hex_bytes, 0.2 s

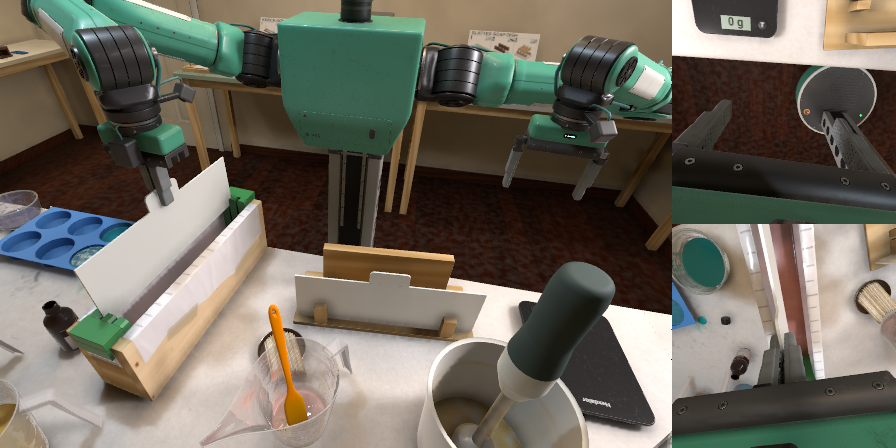R -275 320 475, 0 100 0, 95 0 -32, 3. L 389 330 551, 0 100 0, -95 0 32, 110. Base. Camera 582, 1 61 79, 100 -2 0

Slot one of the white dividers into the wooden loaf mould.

80A80989D800800800FFF7FC8007FF800800800000800800800
